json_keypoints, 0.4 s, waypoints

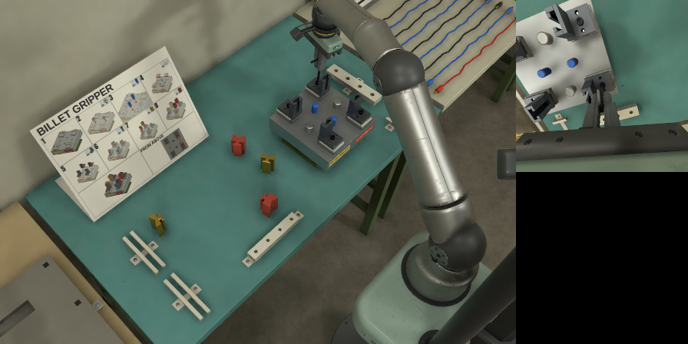R 628 -234 199, 0 0 -100, 97 -23 0, 6. Base. Camera -17 663 1251, 40 -40 -82, -71 -71 0
{"arm": {"points": [627.7, -233.8, 319.5, 615.5, -230.9, 199.5, 640.4, -236.8, 199.5]}, "base": [0.0, 0.0, 0.000]}

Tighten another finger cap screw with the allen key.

{"arm": {"points": [628.0, -234.0, 314.8, 618.2, -234.8, 194.8, 638.3, -233.1, 194.8]}, "base": [0.0, -0.1, 0.000]}
